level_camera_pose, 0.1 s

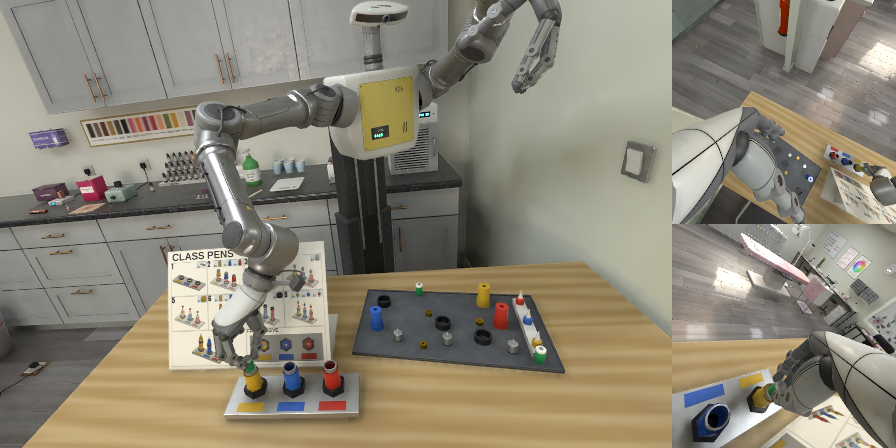R -239 486 503, -3 100 1, -80 -1 -59, 9, tips 16 36 134, 26 61 136, 6 62 136, -11 46 60. L 251 7 604, -67 73 13, -52 -59 62, 104, tips 9 10 133, 25 -112 135, 6 -113 135, -11 -113 131. Base. Camera 593, -5 40 91, 99 12 0
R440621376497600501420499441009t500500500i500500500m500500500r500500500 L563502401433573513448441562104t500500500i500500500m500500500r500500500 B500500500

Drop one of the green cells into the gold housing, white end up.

R440624376497600501420498441000t500516494i498491497m499492496r500499501
